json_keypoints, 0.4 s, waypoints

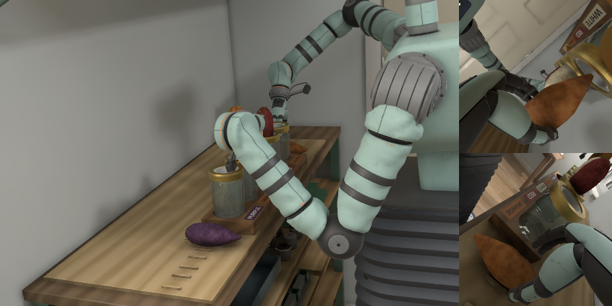R 451 -298 76, 0 1 -100, 0 100 1, 64, tips 13 0 105, 18 77 105, 3 77 106. L 433 94 220, 75 -65 -14, 65 76 0, 45, tips 12 -10 105, 18 -68 106, 4 -68 106. Base. Camera -17 1247 539, 37 -88 -30, -93 -36 -9
{"right": {"points": [451.3, -299.0, 196.1, 451.0, -340.4, 75.9, 451.2, -256.2, 76.3], "thumb": [12.7, 0.4, 104.7], "index": [18.2, 77.1, 105.3], "middle": [3.3, 77.4, 105.6]}, "left": {"points": [342.9, 172.0, 236.5, 454.1, 119.1, 220.0, 411.8, 69.9, 220.1], "thumb": [12.2, -10.2, 104.7], "index": [18.3, -67.5, 105.6], "middle": [3.9, -67.8, 105.5]}, "base": [0.0, 0.0, 0.000]}

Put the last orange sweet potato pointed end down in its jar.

{"right": {"points": [450.6, -298.2, 164.2, 450.4, -336.6, 44.0, 450.5, -258.6, 44.4], "thumb": [12.7, 4.9, 104.7], "index": [18.2, 71.6, 105.3], "middle": [3.3, 72.4, 105.6]}, "left": {"points": [341.7, 172.9, 195.2, 448.0, 114.2, 178.8, 415.5, 76.5, 178.8], "thumb": [12.6, -27.8, 102.1], "index": [17.2, -56.8, 104.2], "middle": [3.2, -60.9, 104.2]}, "base": [0.2, 0.1, 0.000]}
